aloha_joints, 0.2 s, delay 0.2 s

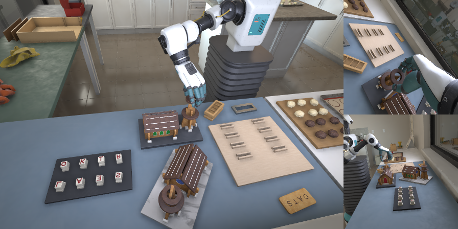R joints 32 67 97 84 -86 -18, 484 -473 182, 1 1 -100, 87 50 1, 47, tips 16 15 125, 22 78 126, 4 76 126, -12 89 122, -28 91 109. Torso joints 304. Base. Camera 998 -679 624, -69 17 -70, 20 98 4
[0.563, 1.166, 1.701, 1.467, -1.493, -0.322, 0.49, 0.016, 0.015, 0.125, 0.022, 0.078, 0.126, 0.004, 0.076, 0.126, -0.012, 0.089, 0.122, -0.028, 0.091, 0.109, 0.304, 0.000, 0.000, 0.000]

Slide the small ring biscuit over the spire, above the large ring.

[0.551, 1.170, 1.696, 1.469, -1.481, -0.328, 0.34, 0.017, 0.022, 0.125, 0.021, 0.073, 0.125, 0.004, 0.073, 0.126, -0.012, 0.089, 0.122, -0.028, 0.091, 0.109, 0.304, 0.000, 0.000, 0.000]
